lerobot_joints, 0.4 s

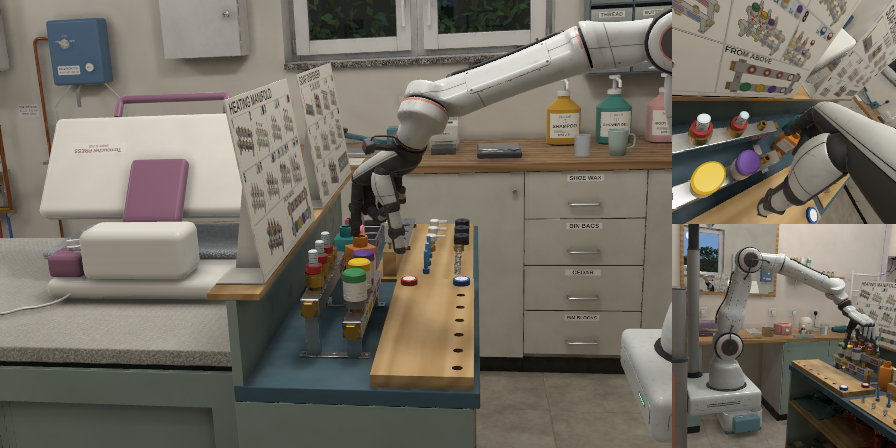R joints 5 6 103 -50 55 48, 640 -135 1024, 1 -2 -100, 65 -76 2, 85, tips 21 -4 178, 26 141 179, 8 62 124, -14 57 94, -30 55 84. Torso joints 441. Base. Camera 450 1349 1435, 17 -95 -25, -98 -17 -5
{"j1.pos": 5.4, "j2.pos": 5.9, "j3.pos": 103.2, "j4.pos": -50.3, "j5.pos": 55.5, "j6.pos": 48.1, "grip.pos": 62, "thumb_x.pos": 21.2, "thumb_y.pos": -4.2, "thumb_z.pos": 178.0, "index_x.pos": 26.1, "index_y.pos": 141.1, "index_z.pos": 179.0, "middle_x.pos": 8.2, "middle_y.pos": 62.3, "middle_z.pos": 123.6, "ring_x.pos": -13.8, "ring_y.pos": 56.7, "ring_z.pos": 93.9, "little_x.pos": -30.3, "little_y.pos": 55.5, "little_z.pos": 84.2, "t1.pos": 441.5, "forward.pos": 0.0, "left.pos": 0.0, "turn_left.pos": 0.0}

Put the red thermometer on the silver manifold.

{"j1.pos": 5.4, "j2.pos": 5.9, "j3.pos": 103.2, "j4.pos": -50.3, "j5.pos": 55.4, "j6.pos": 48.1, "grip.pos": 72, "thumb_x.pos": 21.1, "thumb_y.pos": -15.7, "thumb_z.pos": 174.8, "index_x.pos": 21.8, "index_y.pos": 148.3, "index_z.pos": 176.6, "middle_x.pos": 8.7, "middle_y.pos": 61.4, "middle_z.pos": 106.0, "ring_x.pos": -13.8, "ring_y.pos": 56.8, "ring_z.pos": 93.8, "little_x.pos": -29.9, "little_y.pos": 55.4, "little_z.pos": 84.3, "t1.pos": 441.5, "forward.pos": -0.1, "left.pos": 0.0, "turn_left.pos": 0.0}
